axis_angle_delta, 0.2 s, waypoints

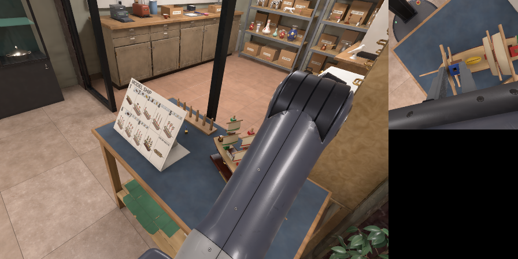R 598 105 1068, -36 19 -91, 39 92 4, 23. Base. Camera 38 -25 1506, 59 52 -62, 70 -71 8

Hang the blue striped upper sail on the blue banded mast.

position: 0.0 0.0 -1.0; rotation: -0.51 0.15 0.85 1.2; gripper: 0.0
base: 0.0 -0.1 0.0
